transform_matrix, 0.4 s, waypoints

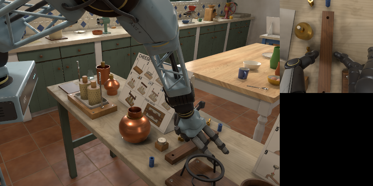R 753 -77 28, 37 16 -91, 38 -92 -1, 47, tips 0 -36 176, 30 124 157, 0 34 178, -30 125 157. Camera 336 -713 580, 26 87 -42, 96 -28 0
matrix: 0.846 0.380 0.373 0.753 0.346 -0.925 0.158 -0.077 0.405 -0.005 -0.914 0.028; gripper: 0.047; thumb: 0.000 -0.036 0.176; index: 0.030 0.124 0.157; middle: 0.000 0.034 0.178; ring: -0.030 0.125 0.157

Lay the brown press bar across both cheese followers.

matrix: 0.845 0.380 0.375 0.753 0.346 -0.925 0.157 -0.075 0.407 -0.003 -0.914 0.023; gripper: 0.037; thumb: 0.000 -0.029 0.176; middle: 0.000 0.031 0.178; ring: -0.030 0.124 0.157
